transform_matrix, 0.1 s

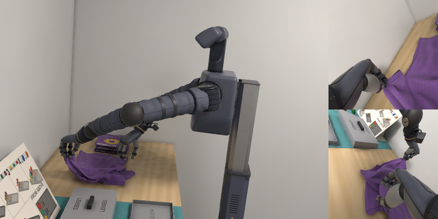R 418 33 903, 0 0 -100, 74 67 0, 31, tips 15 24 124, 21 70 125, 4 70 125, -12 70 122, -28 72 109. L 675 149 918, 25 -12 -96, -85 45 -28, 0, tips 12 -38 125, 18 -50 125, 3 -50 125, -12 -47 122, -27 -49 109. Base. Camera 54 1750 1536, 12 -97 -21, -99 -14 9
right matrix: -0.674 0.739 -0.002 0.418 0.739 0.674 0.002 0.033 0.003 0.000 -1.000 0.903; gripper: 0.031; thumb: 0.015 0.024 0.124; index: 0.021 0.070 0.125; middle: 0.004 0.070 0.125; ring: -0.012 0.070 0.122; little: -0.028 0.072 0.109
left matrix: -0.465 -0.850 0.247 0.675 -0.885 0.448 -0.124 0.149 -0.005 -0.276 -0.961 0.918; gripper: 0.000; thumb: 0.012 -0.038 0.125; index: 0.018 -0.050 0.125; middle: 0.003 -0.050 0.125; ring: -0.012 -0.047 0.122; little: -0.027 -0.049 0.109
base: 0.000 0.000 0.000

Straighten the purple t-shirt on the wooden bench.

right matrix: -0.674 0.738 -0.002 0.417 0.738 0.674 0.002 0.033 0.003 0.000 -1.000 0.903; gripper: 0.032; thumb: 0.015 0.023 0.125; ring: -0.012 0.071 0.122
left matrix: -0.436 -0.864 0.251 0.676 -0.900 0.420 -0.116 0.173 -0.005 -0.276 -0.961 0.918; thumb: 0.018 -0.063 0.115; index: 0.019 -0.038 0.121; middle: 0.004 -0.045 0.123
base: -0.006 0.000 -0.033
